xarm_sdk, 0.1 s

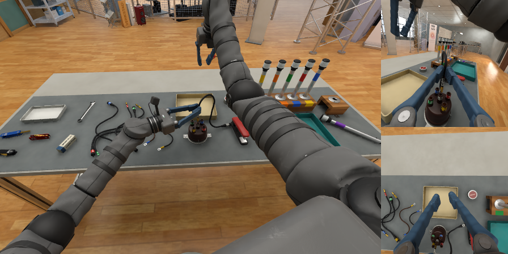R 771 -390 250, 37 -7 -93, -17 -98 0, 24. L 556 -256 170, 9 -100 1, -100 -9 -1, 5. Camera 94 -31 605, 63 -27 -72, -39 -92 0
right.set_servo_cartesian([771.2, -390.0, 249.6, 179.9, -22.1, -10.0])
right.set_gripper_position(165)
left.set_servo_cartesian([556.0, -256.1, 170.4, -58.4, -89.1, 153.6])
left.set_gripper_position(34)

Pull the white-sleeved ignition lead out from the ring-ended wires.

right.set_servo_cartesian([771.2, -389.8, 249.8, 179.9, -22.1, -10.0])
left.set_servo_cartesian([555.0, -255.7, 167.0, -37.3, -86.9, 132.5])
left.set_gripper_position(0)
